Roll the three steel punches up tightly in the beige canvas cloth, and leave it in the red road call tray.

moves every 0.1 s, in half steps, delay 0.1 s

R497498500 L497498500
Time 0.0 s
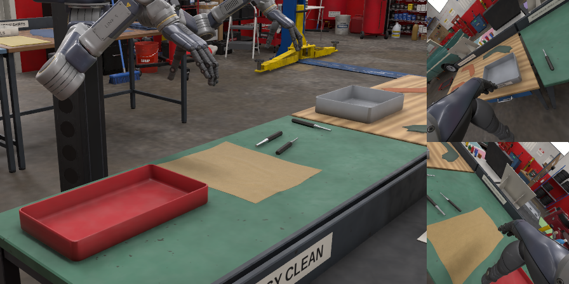C518 R482566583500600500593500464096t515488623i521606624m504606625r487607622l472604602e400566581 L560572757500600500407500536096t515512623i521394624m504394625r487393622l472396602e484561809

B502496495
B506487483
R498502496 B510475467
B515463453
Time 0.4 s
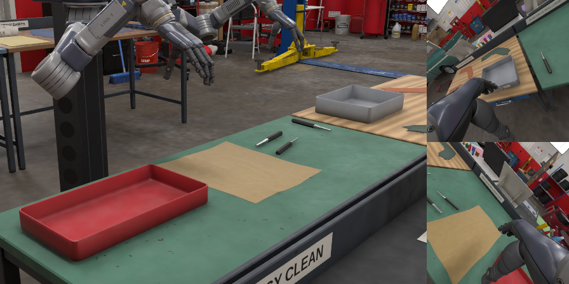C518 R478565579500600499592500461096t515488623i521606624m504606625r487607622l472604602e397566579 L562573750500600499408500539096t515512623i521394624m504394625r487393622l472396602e486561805

B518453441
B520447434
L496498499 B520446432
B520448435
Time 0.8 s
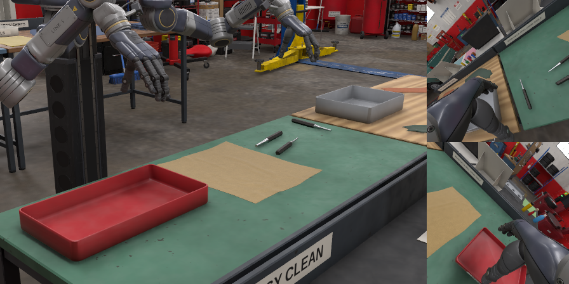C518 R452567543500600500583500445096t515488623i521606624m504606625r487607622l472604602e375566562 L566572696500600501417500556096t515512623i521394624m504394625r487393622l472396602e501561769

B517454441
B514462451
B510473464
B506486481
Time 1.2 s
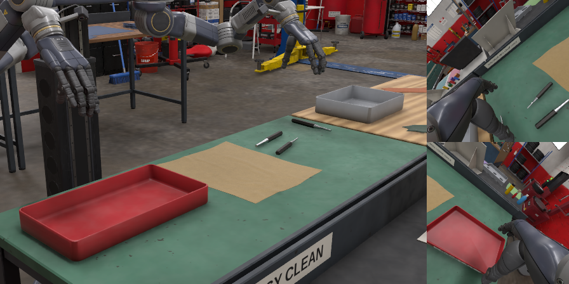C518 R423567517500600500573500432096t515488623i521606624m504606625r487607622l472604602e348566547 L560572649500600501427500569096t515512623i521394624m504394625r487393622l472396602e509561729

hold
hold
hold
hold
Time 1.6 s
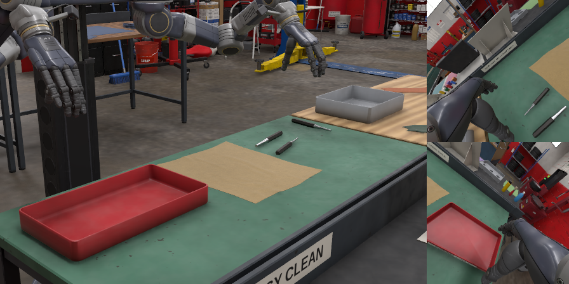C518 R420566516500600500572500430096t515488623i521606624m504606625r487607622l472604602e343566545 L560572645500600500429500570096t515512623i521394624m504394625r487393622l472396602e509561722

hold
hold
hold
hold
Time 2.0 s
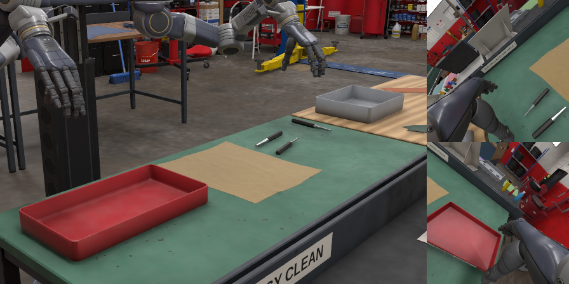C518 R419566515500600500572500430096t515488623i521606624m504606625r487607622l472604602e343566546 L559572644500600501429500570096t515512623i521394624m504394625r487393622l472396602e510561722

hold
hold
hold
Ri501500500r500492501l500499501
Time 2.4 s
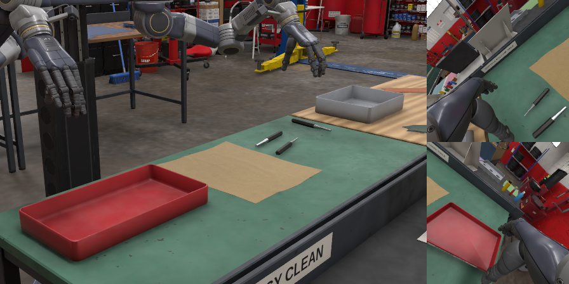C518 R420566515500600500572500430096t515488623i521606624m504606625r487607622l472604602e343566545 L560572644500600500429500570096t515512623i521394624m504394625r487393622l472396602e510561722

Ri502500500m501500500r500462496l502480507
Rm502500500r502438470l505448498
Ri502500500m502500500r502449450l507439471
Rr503477453l505462452
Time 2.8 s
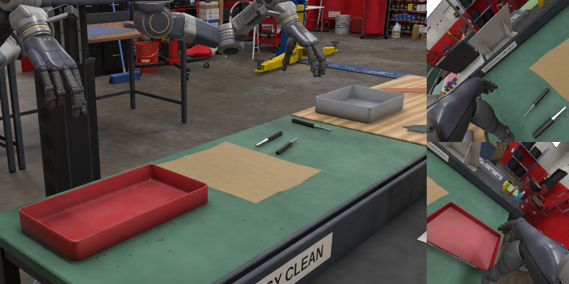C518 R420566515500600500572500430096t515488623i523605624m505606625r488551603l475562606e343566545 L560572644500600500429500570096t515512623i521394624m504394625r487393622l472396602e510561722

Rl502489465
Rl500501484
Rr500500498
Lm500501500
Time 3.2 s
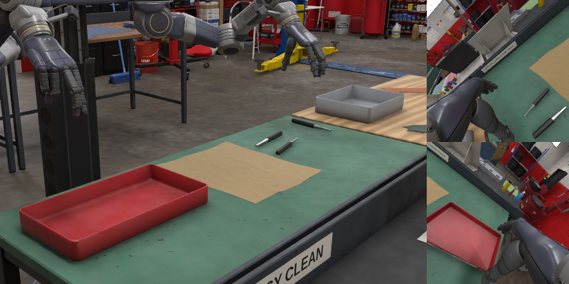C518 R420566515500600500572500430096t515488623i524605624m506606625r490540567l479539561e343566545 L560572644500600500429500570096t515512623i521394624m504394625r487393622l472396602e510561722

Rl500500499 Li498500500m500515500r500508501l500501501
Li496500500m500547485r500538496l502520507
Li495500500m501554465r502562471l505552498
Lm502539454r502551451l507561471
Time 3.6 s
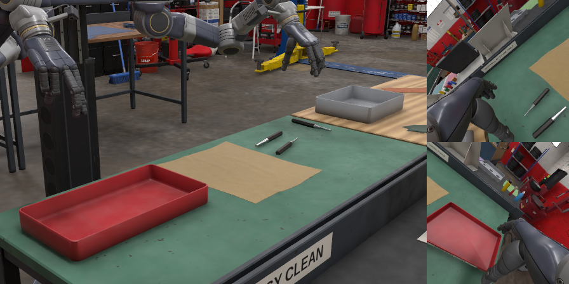C518 R420566515500600500572500430096t515488623i524605624m506606625r490540567l478539560e343566545 L560572644500600500429500570085t515512623i518395624m504430617r487422620l473410608e510561722

Li498500500m502516466r503523453l505538452
Lm501504484l502511465
Ll500499484
Lr500500498
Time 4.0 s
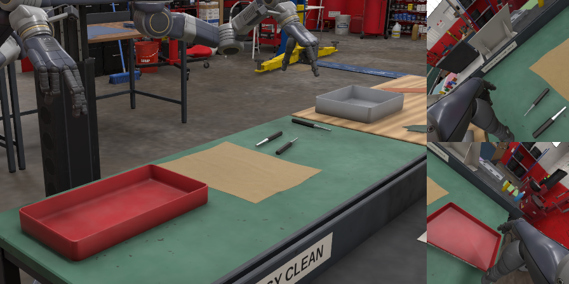C518 R420566515500600500572500430096t515488623i524605624m506606625r490540567l478539560e343566545 L560572644500600500429500570072t515512623i515395624m506456575r490460568l479461563e510561722

Rt500508501i500489501m500492500 L493510502500498500500t500492501i500508501r500500499l500500497
Rt500512501i500485501m500488500 L486530505500496500500t500488502i500511502
Rt500513501i500487500m500488500 L481546506500496500500t500487501i500513501
Rt500512500i500489500m500488500 L481552506500494500500t500489497i500513492
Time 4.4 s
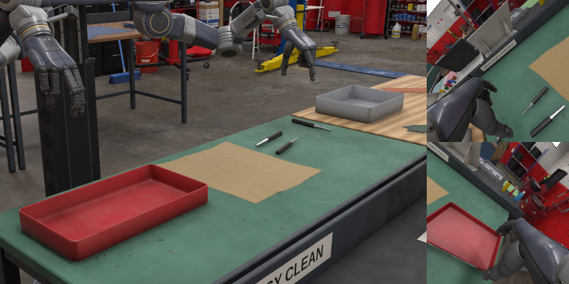C518 R420566515500600500572500430081t515498624i524592626m506597625r490540567l478539560e343566545 L558577645500600501427500569058t515503625i515404625m506456575r490460566l478461560e508563723

Rt500513500i500488500m500488500 L480552507500494500500t500490491i500511488
Rt500512500i500488500m500488500 L478552506500494500500t501488483i501511484e473536513
Rt500512500i500495500m500488500 L480552507500494500500t500491486i501510490e473532513
Rt500504500i500495500m500495500 L480552507500494500500t500489491i501510495e473534510
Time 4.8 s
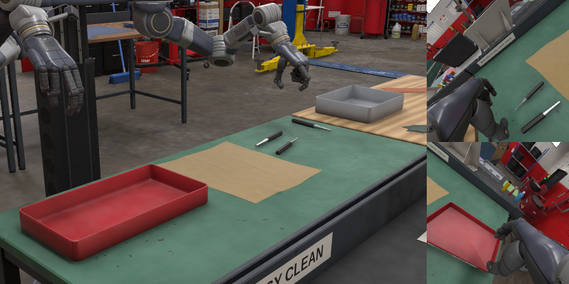C518 R420566515500600500572500430051t515513624i524578625m506581625r490540567l478539560e343566545 L554589646500600500424500565033t517487612i516422610m506456575r490460566l478461560e503572725

Rt500502500m500495500 L478552506500494500500t499498499i499500500r500500499e471536506
Rt500499500i500499500m500499500 L478552506500494500500t501490497i501508497m500500497r500500497l501499498e469536505
Rt500509499i499496499m500495499r500500499l501500499 L480550507498494499500t501496499i501502499m500500499r499500500l501500500e466536505
Rt500503500i500499500m500499500 L480550507500494500500i500502500m500500501r500500501l500500501e468536503
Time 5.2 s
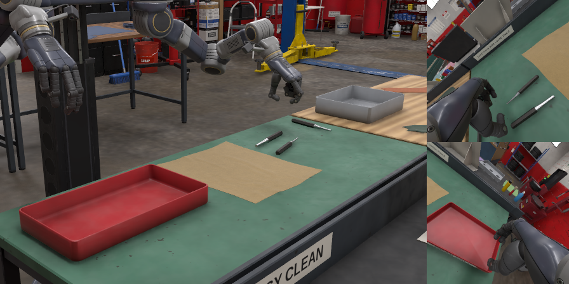C518 R420566515500600500572500430043t515517624i524575625m506576625r490540566l478539560e343566545 L550600647500600500421500562019t516477607i517430607m506456573r490460565l479461558e496579727

Rt500507499i500496499m500496499l500500499 L479550505500494500500t500501500i500502500m500500501r500500501l500500501e467534501
Rt500498500i500501500m500501500l500500501 L479552505500494500500t500493498i501510497m500500498r500500498l500499498e464532501
L480552507500494500500t501500500i500499500m500500501r500500501l501500500e463532500
L480552507500494500500t500502500m500500501r500500501l500500501e461532499
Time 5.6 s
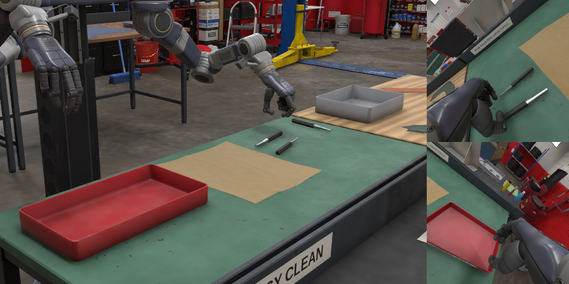C518 R420566515500600500572500430036t515521624i524573625m506573625r490540566l479539560e343566545 L545612648500600500419500558012t517473605i518436606m506456573r490460565l479460558e489587728

L484550505500496500500e465530497
Rl500500499 L492546504500498500500e474524495
L499534502e482514497
L499516502e494506498
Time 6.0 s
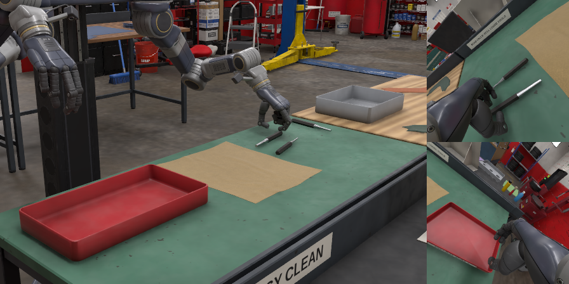C518 R420566515500600500572500430039t515519624i523574625m506574625r490540566l479539560e343566545 L543622649500600500417500556019t517477606i517430607m506456574r490460566l478461560e481593728

hold
hold
hold
hold
hold
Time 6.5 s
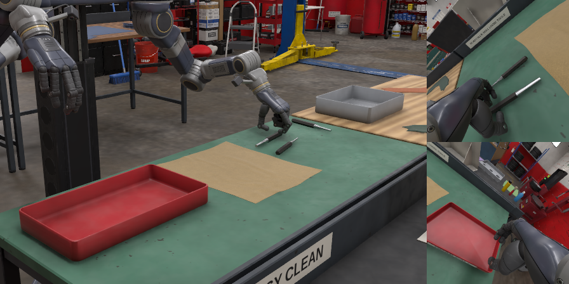C518 R420566515500600500572500430039t515519624i523574625m506574625r490540566l479539559e343566545 L543623649500600500417500556019t517477606i517430607m506456574r490460566l478461560e480594727

R498498503 L499498502
hold
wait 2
L498500486500502500500
L495500469
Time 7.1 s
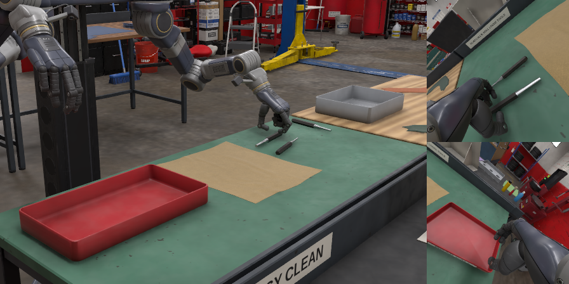C518 R419566515500600500572500430039t515519624i523574625m506574625r490540566l479539559e343566545 L543623649500600500417500556019t517477606i517430607m506456574r490460566l478461560e480594727

L496500465500504500500
L498500469
L499498484500502497500
L498498496
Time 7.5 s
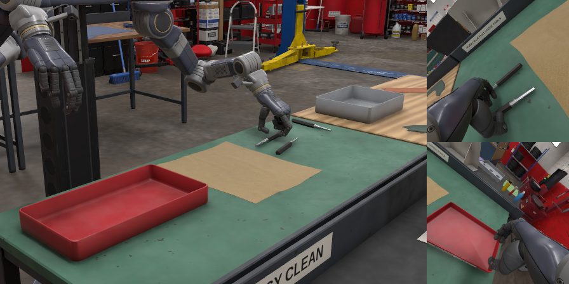C518 R420566515500600500572500430039t515519624i523574625m506574625r490540566l479539559e343566545 L542623642500600500419500558019t517477606i517430607m506456574r490460566l478461560e484594724

hold
hold
hold
L500504503
L501508506499502502500
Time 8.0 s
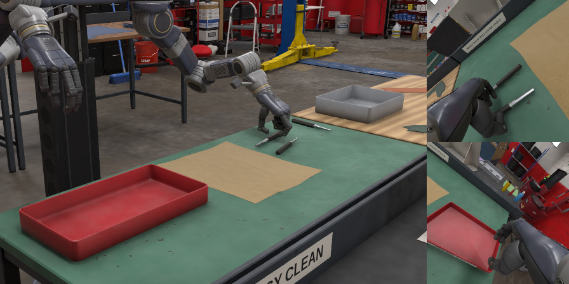C518 R419566515500600500572500430039t515519624i523574625m506574625r490540566l479539559e343566545 L542623642501600500419501558019t517477606i517430607m506456574r490460566l478461560e484594723

L501510506
L499510504
L499510504
L499510504
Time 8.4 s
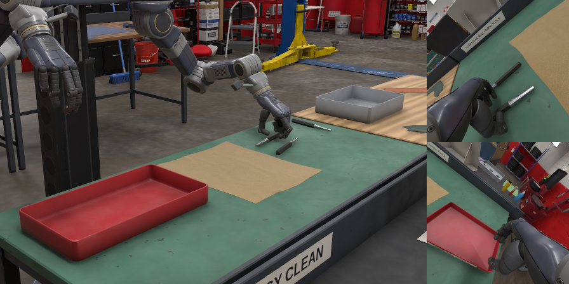C518 R419566515500600500572500430039t515519624i523574625m506574625r490540566l479539559e343566545 L542625642500600500419500559019t517477606i517430607m506456574r490460566l478461560e483595724

L499510502
L499510502
L499510502
L500512503
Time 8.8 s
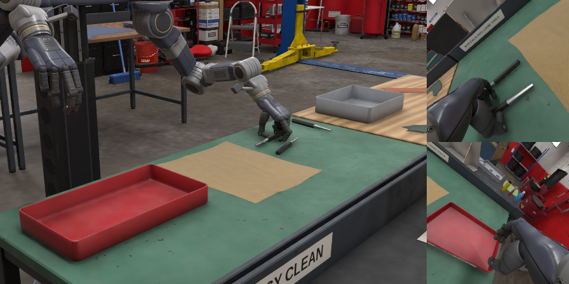C518 R419566515500600500572500430039t515519624i523574625m506574625r490540566l479539559e343566545 L542628643500600500419500559019t517477606i517430607m506456574r490460566l478461560e482596724

L499512502t500500501
L499498502
hold
hold
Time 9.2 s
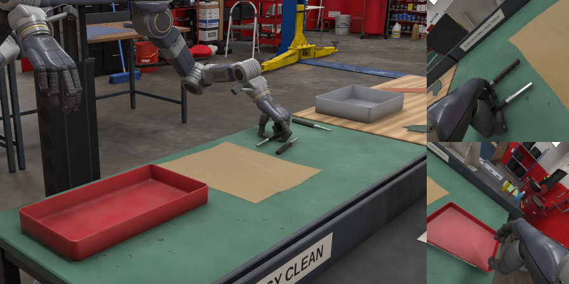C518 R419566515500600500572500430039t515519624i523574625m506574625r490540566l479539559e343566545 L542628643500600500419500559019t517477606i517430607m506456574r490460566l478461560e481596723

hold
hold
hold
Lt501495500i501504501
hold
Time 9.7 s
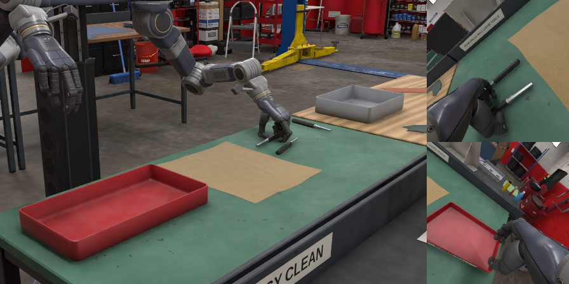C518 R419566515500600500572500430039t515519624i523574625m506574625r490540566l479539559e343566545 L543628643500600500419500559019t517477607i517430607m506456574r490460566l478461560e481596723

Lt500499500i500505501
Lt500502500i500505500
Li500505500
Li501505500
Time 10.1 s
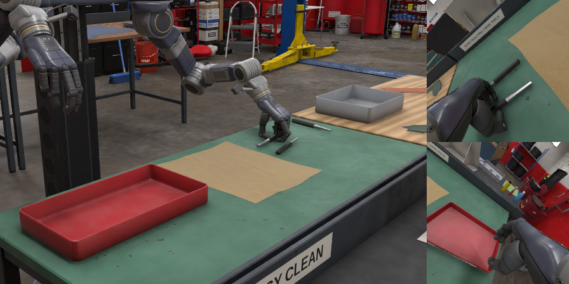C518 R419566515500600500572500430039t515519624i523574625m506574625r490540566l479539559e343566545 L543628643500600500419500559014t517475607i518436608m506456574r490460566l478461560e481596723

Li501505500
Li501505500
Li500505500
Li500505501
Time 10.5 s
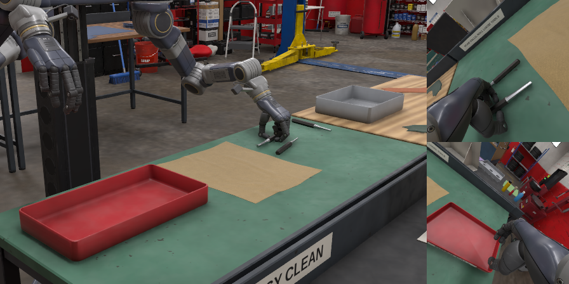C518 R419566515500600500572500430039t515519624i523574625m506574625r490540566l479539559e343566545 L543628643500600500419500559011t517476607i519443608m506456574r490460566l478461560e481596723

L499502502i500505500
L499502502t500497499i500501499r500500499l500500499
Lt500494498i501502497m500500497r500500497l501500497
L499500502t500492497i501505496
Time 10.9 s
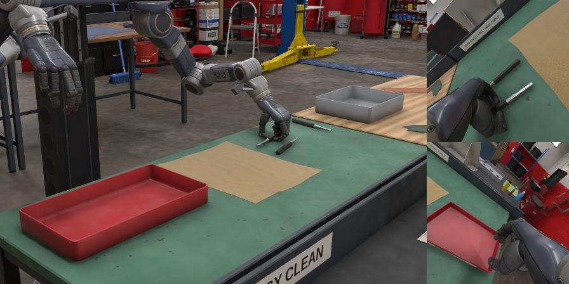C518 R419566515500600500572500430039t515519624i523574625m506574625r490540566l479539559e343566545 L543628643500600500419500559008t517474606i519446607m506456574r490460566l478461559e481596723

Lt500494498m500500497r500500497l501499497
Lt500494498i501508497m500500497r500500497
Li501508497m500500497r500500497l500500498
Lt500496498m500500497r500500497l500500498
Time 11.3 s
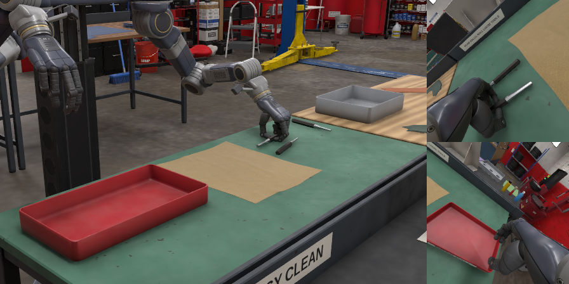C518 R419566515500600500572500430039t515519624i523574625m506574625r490540566l479539559e343566545 L543628643500600500419500559004t517469606i519444608m506456570r490460562l479460556e481596723

Lm500500497r500500497l500500498
L499494502
L499478502i502509495m500500497r500499498l500499498
L498454499
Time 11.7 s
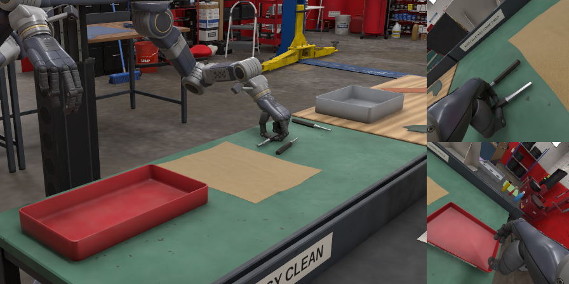C518 R419566515500600500572500430039t515519624i523574625m506574625r490540566l479539559e343566545 L543628643500600500419500559004t517469607i518444608m506456566r490460559l479460553e482596723

L497428488500502500500i502509494m500499497r500499498l500499498
L489426464r499499499
L481452429500504500500e567472460
L475480402500506500500i502508495r500498499e567478440
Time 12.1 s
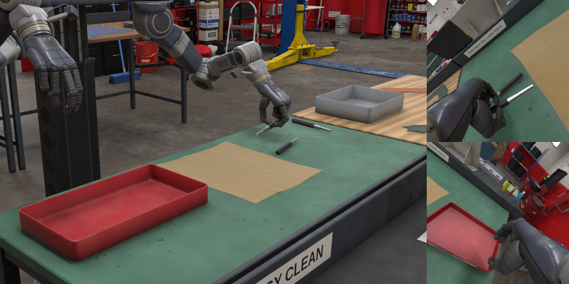C518 R419566515500600500572500430039t515519624i523574625m506574625r490540566l479539559e343566545 L541614637500600500420500560004t518469607i519445608m506455563r490459557l478459551e489592722

L474494394500508500500e561484428
L470496393500508500500i501509494r500499499e552486419
L471496394500506500500e546486414
L471498394500506500500e540484413
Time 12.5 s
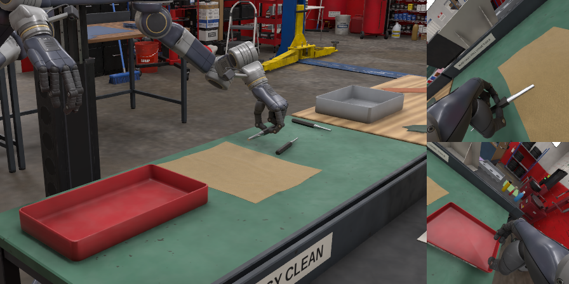C518 R420566515500600500572500430039t515519624i523574625m506574625r490540566l479539559e343566545 L535613614499600501423499564004t518469607i519445608m506455563r490457556l478459551e502588707

L471500394498506499500e532482409
L471498394498506499500e526480407
L473498395500506500500e520478405
L474506404500506500500e510482413
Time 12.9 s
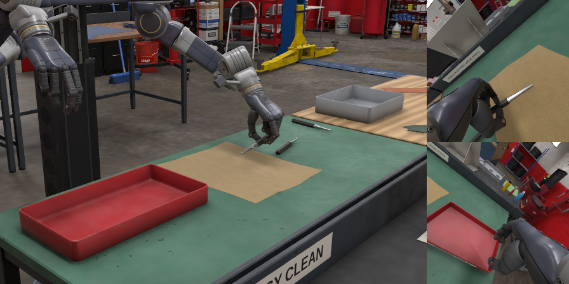C518 R419566515500600500572500430039t515519624i523574625m506574625r490540566l479539559e343566545 L529613590499600501426499568004t518469607i519445608m506455563r490457556l478459551e510584687

L477522421498506499500e498492432
L485538446e491504456
L493550475498502499500e486514482
L498552496e486520499
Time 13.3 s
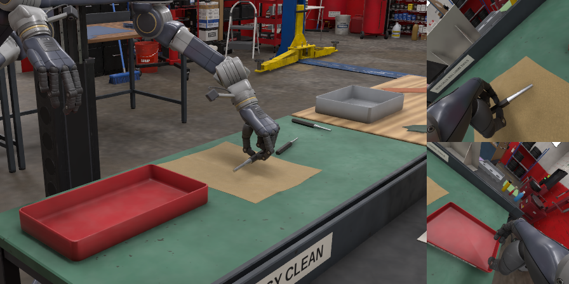C518 R419566515500600500572500430039t515519624i523574625m506574625r490540566l479539559e343566545 L524619574500600501429499570004t518469607i519445608m506455563r490457556l478459551e510581671

L499542504e489518504
L499528504
hold
hold
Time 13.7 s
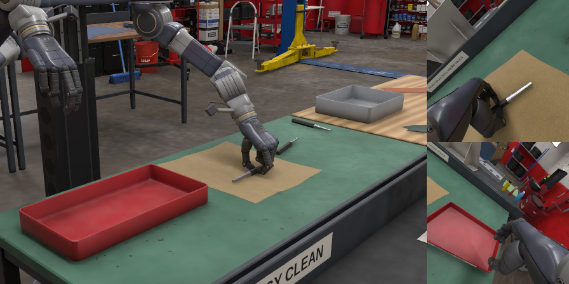C518 R419566515500600500572500430039t515519624i523574625m506574625r490540566l479539559e343566545 L524627574500600500429500570004t518469607i519445608m506455563r490457556l478459551e507585672

hold
hold
L500502503t499498499i502507496
Lt500499499i501503498
L498500503t500501500i500499500
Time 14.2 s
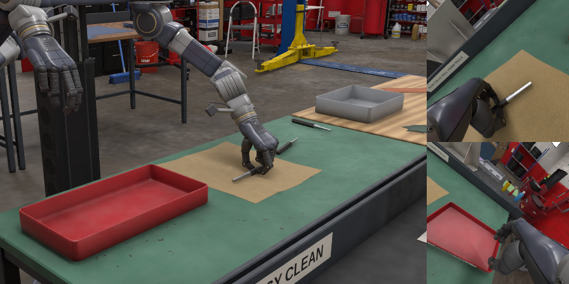C518 R419566515500600500572500430039t515519624i523574625m506574625r490540566l479539559e343566545 L524627574500600500429500570004t518469607i519445608m506455563r490457556l478459551e507585672

Lt500502500i499498500
Lt500504500i499497500
L500500503t500505501i499496500
Lt499510501i498485499m500501505r500501502l501502502
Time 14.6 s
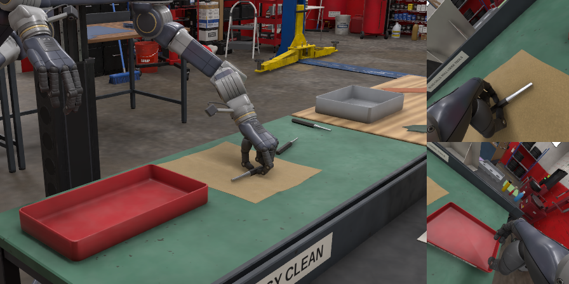C518 R419566515500600500572500430039t515519624i523574625m506574625r490540566l479539559e343566545 L524627574500600500429499570007t518471607i519442608m506455563r490457556l478459551e507585672

Lt499506500i499488499m500502507r500502506l501502505
Lt499501499m500502507r500501504l500501504
Li500499500m500500506r500501503l500501503
Lm500499504r500502504l500500502
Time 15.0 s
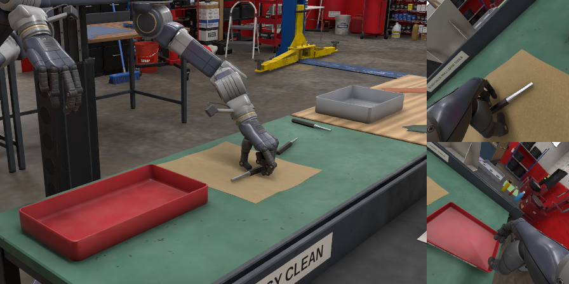C518 R419566515500600500572500430039t515519624i523574625m506574625r490540566l479539559e343566545 L524627574500600501429499570020t517479607i517429607m506457569r490459560l479461555e507585672

Lm500499503
L499494502r500500502l501500502
L499478502r500500502
L500458503r500499502l500500502
